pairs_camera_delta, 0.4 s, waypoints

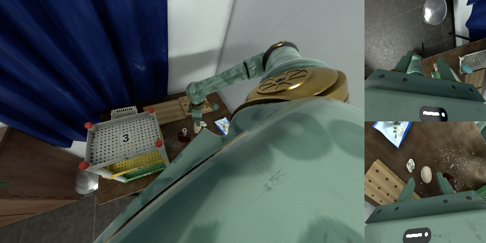R 96 -10 685, 17 57 80, -21 82 -54, 56. L -571 226 360, -4 48 88, 24 -85 47, 63. Base. Head -47 57. Camera 704, 0 -55 -84

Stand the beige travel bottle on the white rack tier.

R: position x=-2 y=+39 z=+58 rotation rx=+0.2 ry=-2.2 rz=-3.0 | L: position x=+0 y=+0 z=+0 | base forward=+0 left=+0 turn_left=+0.0
